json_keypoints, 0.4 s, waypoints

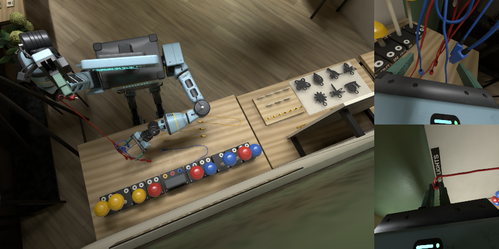R 498 -146 1678, 92 38 -4, -1 -7 -100, 13. L 502 -123 953, 39 -80 -46, -90 -43 -1, 108. Base. Camera 848 85 2208, -33 13 -94, 24 97 5
{"right": {"points": [387.4, -191.8, 1682.9, 498.4, -144.7, 1694.7, 497.9, -146.8, 1662.0]}, "left": {"points": [455.5, -27.1, 1008.1, 444.4, -150.6, 952.2, 559.7, -95.0, 953.0]}, "base": [0.0, 0.0, 0.000]}

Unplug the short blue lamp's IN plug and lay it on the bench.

{"right": {"points": [387.3, -192.0, 1682.8, 498.2, -145.3, 1688.4, 497.9, -146.6, 1668.5]}, "left": {"points": [495.4, -74.8, 989.2, 504.2, -192.8, 941.1, 583.3, -154.3, 941.5]}, "base": [-0.1, -0.1, 0.000]}
